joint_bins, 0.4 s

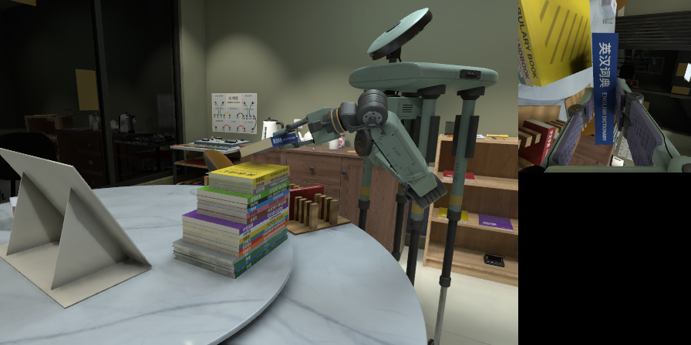R joints -75 71 44 91 61 84 -50, 738 177 281, 50 -79 -35, 19 -30 94, 26. Torso joints 599. Base. Camera 1203 955 379, -44 -88 -21, -90 45 1

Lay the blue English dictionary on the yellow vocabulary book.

143 120 110 65 105 136 177 0 128 128 128 128
